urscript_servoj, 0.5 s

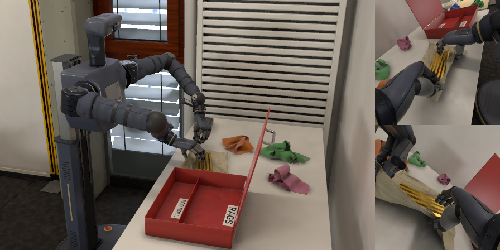R joints 80 -6 -123 101 -164 92 -56, 467 113 829, 42 5 -91, 90 7 42, 50, tips 15 15 124, 21 79 126, 4 80 126, -12 80 122, -28 82 109. L joints 89 78 -117 114 112 -29 -19, 418 252 856, -20 -28 -94, -77 63 -2, 0, tips 15 -41 125, 21 -52 126, 4 -50 126, -13 -47 121, -27 -49 109. Torso joints 680. Base. Camera 1031 -1624 1747, -31 87 -38, 94 33 0
servoj([1.3973, -0.1095, -2.1395, 1.7699, -2.8620, 1.6127, -0.9696]) # right
rq_move(123) # right
set_thumb([0.015, 0.015, 0.124]) # right
set_index([0.021, 0.079, 0.126]) # right
set_middle([0.004, 0.080, 0.126]) # right
set_ring([-0.012, 0.080, 0.122]) # right
set_little([-0.028, 0.082, 0.109]) # right
servoj([1.5511, 1.3564, -2.0456, 1.9894, 1.9535, -0.5042, -0.3284]) # left
rq_move(255) # left
set_thumb([0.015, -0.041, 0.125]) # left
set_index([0.021, -0.052, 0.126]) # left
set_middle([0.004, -0.050, 0.126]) # left
set_ring([-0.013, -0.047, 0.121]) # left
set_little([-0.027, -0.049, 0.109]) # left
set_torso([0.680])
set_base([0.000, 0.000, 0.0000])

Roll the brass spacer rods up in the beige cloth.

servoj([1.4512, -0.0546, -2.1931, 1.8425, -2.8582, 1.5924, -0.9143]) # right
servoj([1.5527, 1.3581, -2.0451, 1.9907, 1.9533, -0.5065, -0.3279]) # left
set_thumb([0.016, -0.053, 0.121]) # left
set_index([0.020, -0.043, 0.123]) # left
set_middle([0.004, -0.046, 0.124]) # left
set_little([-0.027, -0.050, 0.109]) # left
set_base([0.000, 0.000, 0.0002])
